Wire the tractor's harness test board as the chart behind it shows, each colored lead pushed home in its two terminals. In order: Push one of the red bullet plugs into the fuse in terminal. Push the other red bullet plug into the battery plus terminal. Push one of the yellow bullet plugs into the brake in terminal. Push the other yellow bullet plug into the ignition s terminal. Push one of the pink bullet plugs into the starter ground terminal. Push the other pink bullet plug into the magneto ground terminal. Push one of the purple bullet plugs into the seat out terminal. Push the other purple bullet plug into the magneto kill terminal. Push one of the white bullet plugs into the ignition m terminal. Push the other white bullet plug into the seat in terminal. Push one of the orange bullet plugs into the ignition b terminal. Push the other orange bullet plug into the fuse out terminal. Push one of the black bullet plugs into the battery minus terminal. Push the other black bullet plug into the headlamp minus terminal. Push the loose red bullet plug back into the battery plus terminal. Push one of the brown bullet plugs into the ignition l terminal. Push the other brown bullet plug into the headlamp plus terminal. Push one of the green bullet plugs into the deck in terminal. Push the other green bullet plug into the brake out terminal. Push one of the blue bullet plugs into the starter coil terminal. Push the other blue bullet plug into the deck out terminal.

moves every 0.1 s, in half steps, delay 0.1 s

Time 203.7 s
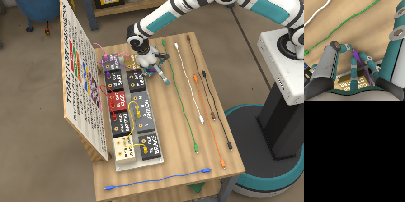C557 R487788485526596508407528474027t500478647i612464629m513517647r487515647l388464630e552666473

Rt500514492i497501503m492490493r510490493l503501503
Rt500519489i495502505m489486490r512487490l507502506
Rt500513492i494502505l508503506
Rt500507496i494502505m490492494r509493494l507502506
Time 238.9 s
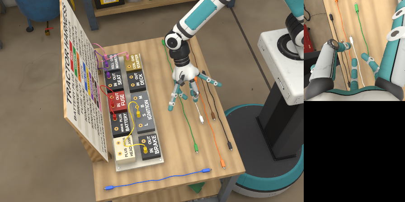C557 R530769426524582448466557575040t500472646i612464630m516523647r484523646l387463629e578637463

R544554475477526491500
R533552480478524493500
R520540487482520495500
R511526495488514496500
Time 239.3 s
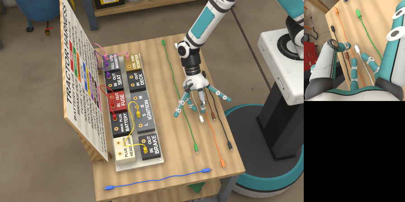C557 R536779422518572433482569570040t500472646i612464630m516523647r484523646l387463629e571642465

R504512499
R503504501497502499500
R503500501498500501500
R501498502
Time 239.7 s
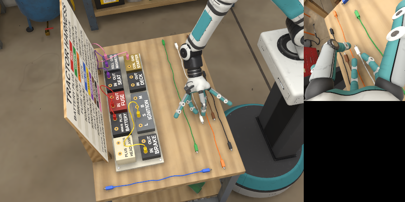C557 R536780421517571431483571569040t500472646i612464630m516523647r484523646l387463629e569644466

hold
hold
R504508495500502500500
R505518487
R508520483500502500500
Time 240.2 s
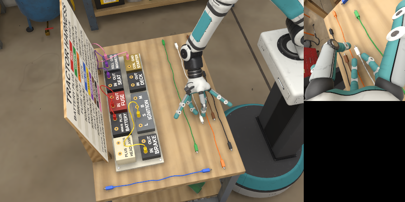C557 R536782420516571431484571569040t500472646i612464630m516523647r484523646l387463629e568645465

R507518486
R504514492501502502500
R503510498
hold
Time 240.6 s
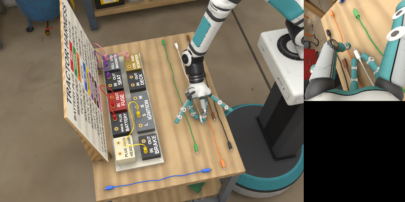C557 R537785418515571432484570570039t500472646i612464630m516522646r484521646l387463629e566647463

Rm500501500
Rr500502501
Rr500503501
Rt500501500m499500501r501501501
R503504501t500505500m497497500r503498500
R503506501r503497500
R502508499t500505500m497497500r503497500
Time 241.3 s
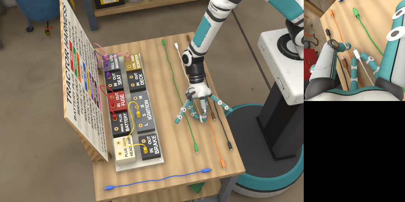C557 R537786418515572432485570570033t500475646i612464630m515519646r485519646l387463629e566647463

R502508499t500505500m497497501r503498501
Rt500503499m499500500r502500500
Rt500513493i497501503m493493495r508494495l503501502
Rt500521487i494502505m488486490r513487490l506502505
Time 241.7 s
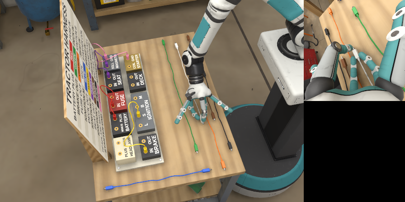C557 R537787418515572432485570570023t500480646i612464630m513515646r486514646l387463629e565648463

Rt500519488m488486490r513487490l506502505
Rt500510494i494502505m489490492r511491493l506502505
Rt500499501i494502505m491496495r509497496l506502505
Rt500479513i506498494m502509505r500512506l494498495
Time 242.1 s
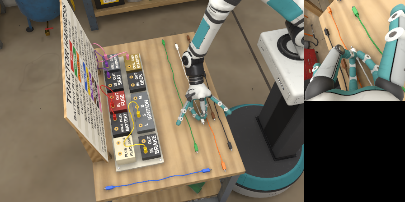C557 R537787417515571432484570570002t500498635i606466635m512506642r489505642l394466635e565648463

Rt500475514m503511506r499514506
Rt500480511m503512506r500515506
Rt500496502m499509504r500512504
Rt500504498i501499499m498509502r500511503
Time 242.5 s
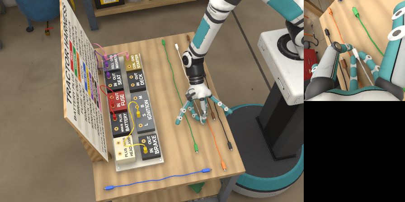C557 R537787417515571431485570570026t500475649i612464629m514514647r488513646l388463630e565648463

Ri500500501m497509502r501511503
Rt500503499
Ri501500500
Rt500502500m498505501r502506501
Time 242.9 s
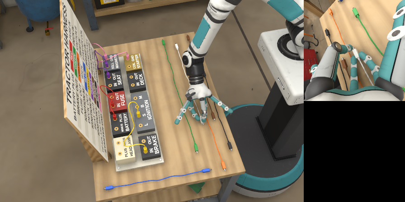C557 R537787417515571431485570570023t500480647i613463629m513515647r487515647l387463630e565647463

R502500503t500503498i499500500m497500499r503500499
R502496503t500506497i498500502m495496498r505496498l502501501
R502488503t500509495i495501504m493493496r507493496l505502505
R502480503t500510495i494502505m491491494r508492494l506502505
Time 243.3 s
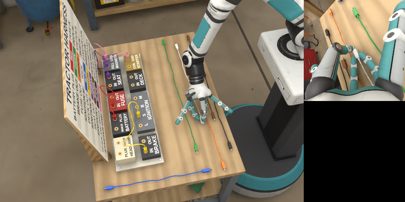C557 R537786417515571432485570570019t500484645i610464632m512514647r488513646l389464631e566647463

R502474503t500496502i504499496m498501500r502502500l498499498
R501470502t500493504i508498492m498504501r501505501
R501468502m498505502r501506503l492497493
R500468500m497504501r503505502
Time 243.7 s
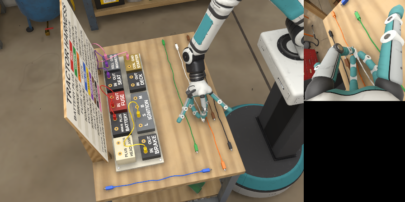C557 R537781418515571432484570570019t500484646i608465634m512514647r487513646l392465633e571643463

R501474502i504499496m496502500r504503501l496499496
R501482502l499500499
R501490502r505500499
Rm496499498r505499498
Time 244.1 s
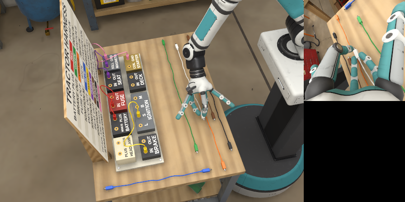C557 R537776417515571432485570570023t500483646i609465633m512517648r487517649l387463629e574640464

Rm495498498
Rr506498497
Rm495497498
Rm494497498r506498497
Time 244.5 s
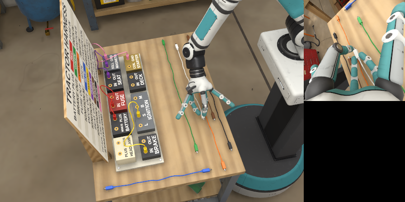C557 R537776417515571432484570570023t500482646i609465633m512516648r488516648l387463629e574640464

R501496502
R493484504504492499500m493497497r506498497
R481468508511484502500
R467464512516476506500
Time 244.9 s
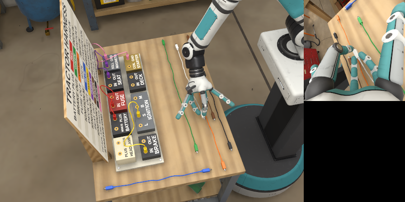C557 R536774418518573434482568571021t500482646i609465633m512515647r488515647l387463629e576639463

R461468517519472507500m493498497r507498498
R456472517520470508500m492498497
R456474517518470509500r508498498
R456476517519470511500
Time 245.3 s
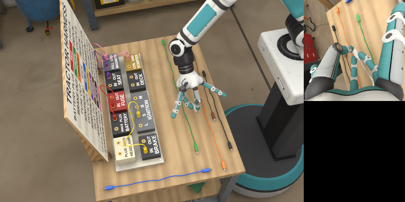C557 R527767422526583450462556574020t500482646i609465633m512514647r488514647l387463629e577638461

R456476517519470511500m492498497
R456478517518470512500m491498497
R457480519517470515500r509499497
R457480519516468516500
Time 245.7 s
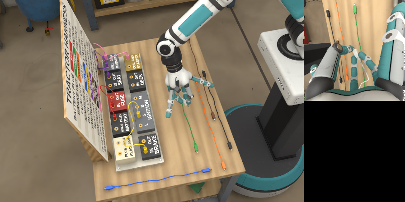C557 R517763426527591468441542569020t500483646i609465633m512514647r488514647l387463629e576639458

R456480517516468516500
R455482519514470517500m490498497
R456482520512470518500
R457482519512470518500r510499496
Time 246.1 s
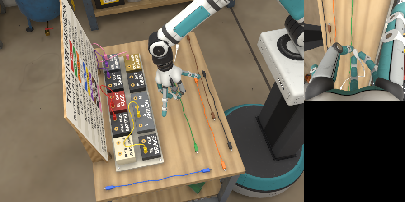C557 R506759430521597485422526557020t500483646i609465633m512514647r488514647l387463629e575640456

R457482519511470519500m490499496
R456482520509470520500m489499496
R456482520509470520500
R456484520509470520500m489499496
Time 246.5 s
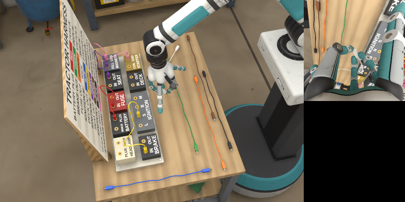C557 R494755435507600497407508535020t500483646i609465633m511514647r488514647l387463629e575640456

R456484520507470522500r511499497
R457486522506470523500
R457488522503470522500m489499496
R457490522503470522500r512499496
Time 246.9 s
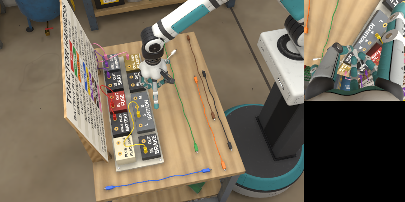C557 R485753439493600501401493515020t500483646i609465633m511514647r488514647l387463629e576639456

R454492521501470523500m488499495
R456498520498470523500
R457508519498470523500
R470524516498470523500m488498496r512499496
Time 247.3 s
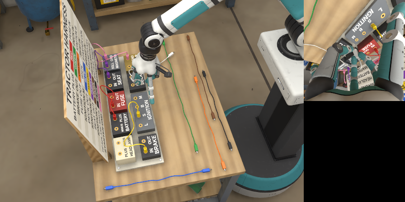C557 R474752443477597498403477492020t500483646i609465633m511515646r488514647l387463629e575639459

R486542507496470522500r513499496
R497550502495470521500m487498496
R498548501495472521500
R499542503493476519500r513498495
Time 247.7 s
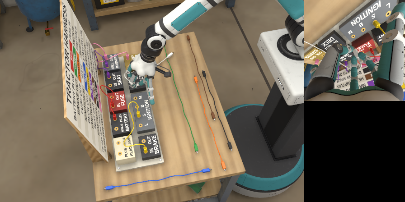C557 R470763443462591487414460470021t500483646i609465633m511515647r489515647l387463629e573641461

R502534503493480514500m487497495
R502530503493482512500
R502528503495482511500m486497495r514498495
R502522503495484511500
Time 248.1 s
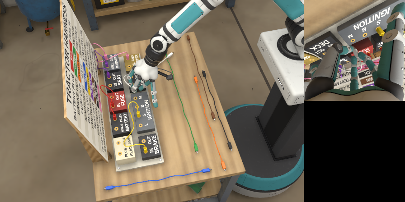C557 R470770444457587478422451461020t500483646i609465633m511515647r489514647l387463629e569644463

R501514502497488509500
R501506502499492506500
Rm486497494r514498494
R501498502498500501500
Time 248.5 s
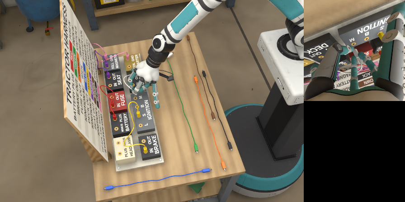C557 R470773444454585473428447456020t500483646i609465633m511515647r489514647l387463629e568645464

Rr515498494
hold
Rm485497494
R500500500
R497508495
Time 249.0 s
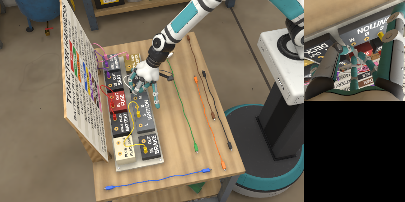C557 R470773444454584472428446457020t500483646i609465633m511514647r489514647l387463629e568645464

R493514490r516498494
R496512493
R500508500
R501506502
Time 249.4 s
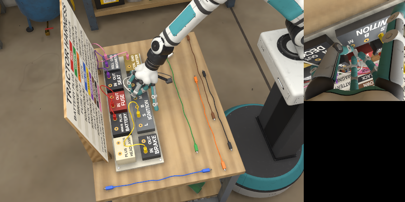C557 R468775442454584472428446456020t500483646i609465633m511514647r489514647l387463629e566647464

R504504502
R505504504
R508502504501500497500m484497493
R507500503504500492500r517498494
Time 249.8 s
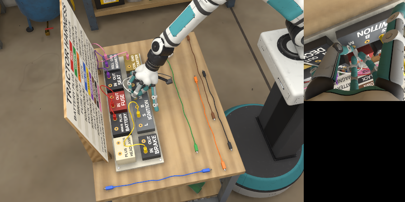C557 R469776442454584472428446457020t500483646i609465633m511515647r489514647l387463629e566647464

R504498502508500487500
R503498501509500484500
R503498501511500481500
R503496501513500477500m483496493
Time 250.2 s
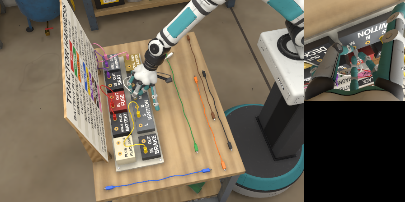C557 R469776442462590477423456454021t500483646i609465633m511515647r489515647l387463629e565648462

R504496502515500473500
R504496502517500472500m483495493r517496493
R502498503517500472500
R502498503517500472500
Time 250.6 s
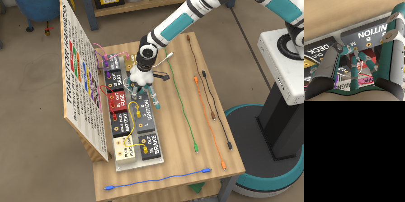C557 R470775443483598489416480449021t500483646i609465633m511515647r489516647l387463629e561652459

R504498502514500478500r518495492
R504500502
hold
Rm483495492
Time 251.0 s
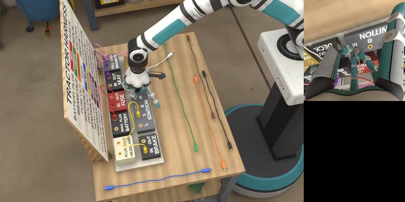C557 R470774443492600496415491449020t500483646i609465633m511514647r489515647l387463629e559655458

Rr518494491
hold
R504504502
Rm482496492
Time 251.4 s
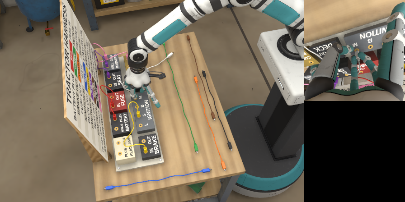C557 R470775443492600496415491449020t500483646i609465633m511514647r489515647l387463629e559655458

R504506502r518494491
hold
R504506502
R504508502
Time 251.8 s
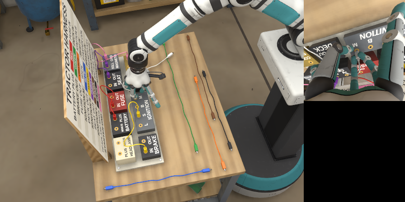C557 R470775443492600496415491449019t500483646i609465633m511513646r489514647l387463629e559656458

R505508504r519494491
R505508504
R505508504m481497493
R504508502
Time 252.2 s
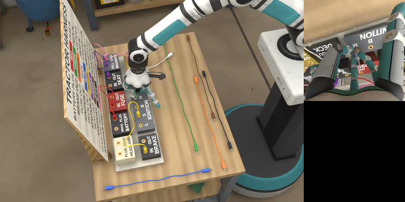C557 R470775443492600495415491449019t500483646i609465633m511513646r489514647l387463629e559656458

R504508502m481498493
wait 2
R505510504
R505512504m481499493
R507514503
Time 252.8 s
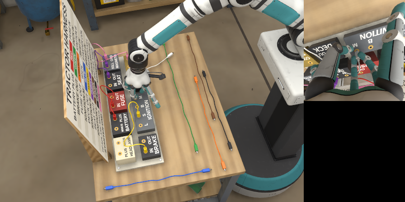C557 R470775443492600495415490449019t500483646i609465633m511513646r489514646l387463629e559656458

R507514503m480499493r520494491
R505516504
R505516504
R507516503m480500493
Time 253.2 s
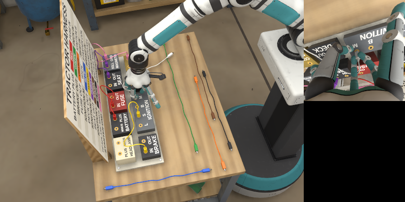C557 R470776443491600495415490449019t500483646i609465633m511513646r489514646l387463629e558656458

Rr520495491
R505510504
R505512504r520496492
Rm479501494
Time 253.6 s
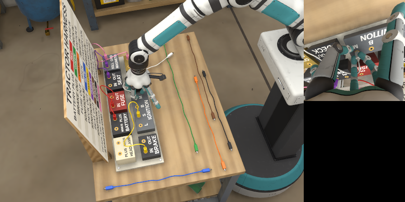C557 R470777443491600495415490449019t500483646i609465633m511513646r489513646l387463629e558656458

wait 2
R505502504
R505496504m478501493r520497492
R504494502m478501493
R503492501
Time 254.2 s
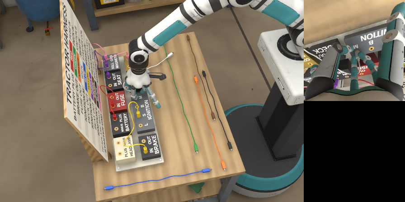C557 R470776444492600496415491449020t500483646i609465633m511515647r489515647l387463629e559656458

Rm478500492
Rr521495490
Rm478499491r521494489
hold
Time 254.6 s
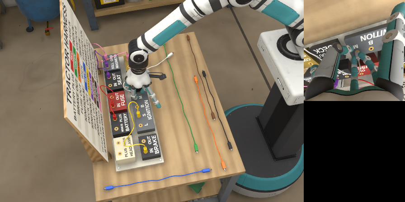C557 R471776443493600496415491449021t500483646i609465633m511516648r489516648l387463629e559656458

R502496503t500499500m479499490r520495489
R507502507t500495500m481502490r518498489
R514506510t500492500m484506491r515501490
R514506510t500489500m487509492r512504491
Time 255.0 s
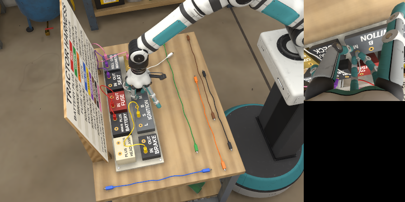C557 R471777444492600496415491449025t500480646i609465633m511518647r489518647l387463629e559655458

R513504508t500489500m491511493r509506492
R510502508t500489500m493513494r506508493
R509500506t500491500m494513495r505508494
R506498506m498509497r504507496
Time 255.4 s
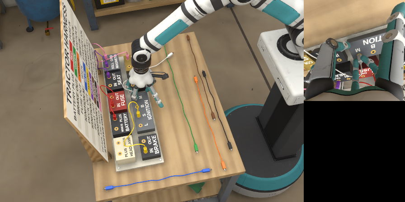C557 R473778445493600496415491449050t500467646i609465633m512531643r488529643l387463629e560654459

R506496506m499506499r503505498
R506496506m500503501r501502500
R508498504m501501502r500501502
R509500506m501499503r498500503
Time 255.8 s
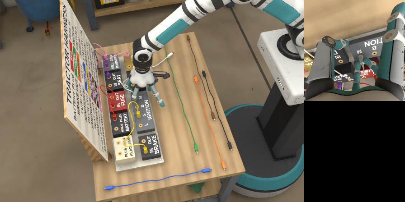C557 R475778446492600496415491449061t500463646i609465633m514538643r488536642l387463629e560654459

R509500506m502498503r497499503
R508500504m502497502r495497503
R505500504m505495502r493496503
Rm506495501r493496502
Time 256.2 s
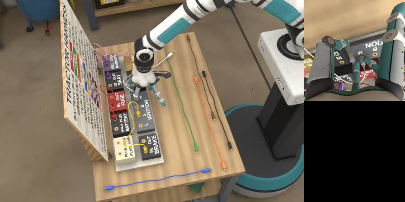C557 R476778447492600496415491449061t500462646i609465633m516536646r484534645l387463629e561653459

Rm505496501
R504496502
R505490504
R505478504
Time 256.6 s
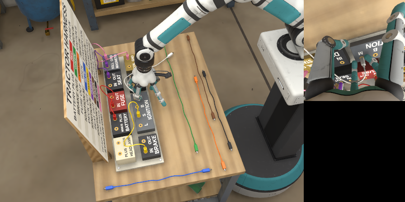C557 R476778447493600496415491449060t500462646i609465633m522532647r478531647l387463629e561652459

R504468502
R504476502
hold
hold
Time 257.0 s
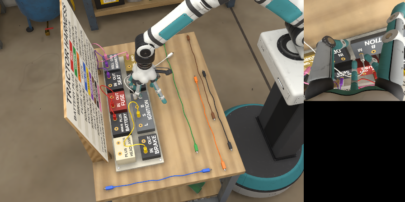C557 R477773447492600496415491449060t500462646i609465633m522531647r478531647l387463629e563650460

hold
R501478502506496491500t500501500i504498496m499498500r501498500
R502454506510494483500t500505500m497495500r503496500
R506434515511494481500t500508500r505493500
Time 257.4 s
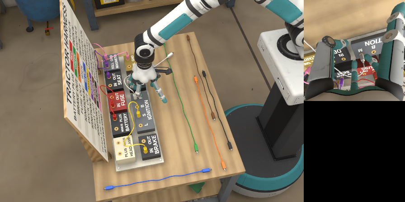C557 R477769448499600500416499446057t500464646i609464632m521530647r479530647l387463629e563651459

R513426530513494479500t500504500m497495500r503496500
R524434556515494480500t500504500m497495500r503496500
R533454581514494481500t500502499m498497499r502498499l501500501
R538480595513494479500t500513495i501500499m493490495r507490495l504501504
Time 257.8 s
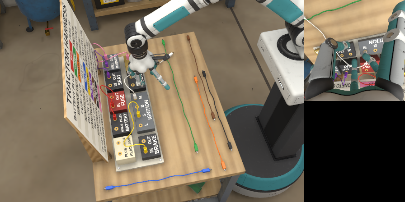C557 R481756457511599509419514444045t500469646i610464632m518525647r482525647l387463629e565648462

R540504598514494478500t500501500i503499497m499498500r501498500l501500500
R542522597515492480500t500504499i502500498m497496499r503496499l501500500
R542532595515492480500t500510495i500501500m493491496r506491496l502501502
R541538593517494482500t500499501i503499497m500500501r500500501l497499497
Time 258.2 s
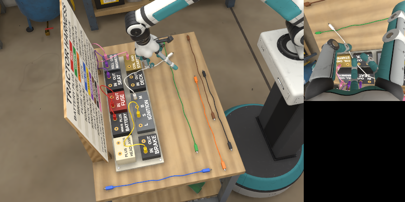C557 R490758478525595520425532442034t500475645i609465632m515520645r485520645l391464633e563650467

R540542591517494482500t500495503m503504502r497504502l496499496
R540548589517492482500i504498497
R538552581517492482500i504499496l496499496
R533554562515494483500l496499496
